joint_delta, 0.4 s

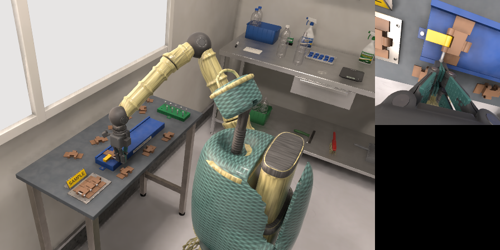R joints 142 9 52 115 139 55 69, 551 102 52, -4 0 -100, 2 -100 -1, 0. Torso joints 472. Base. Camera -268 1087 1100, 38 -75 -55, -86 -50 9

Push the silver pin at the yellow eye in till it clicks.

R490497492476500507483501 B500500500
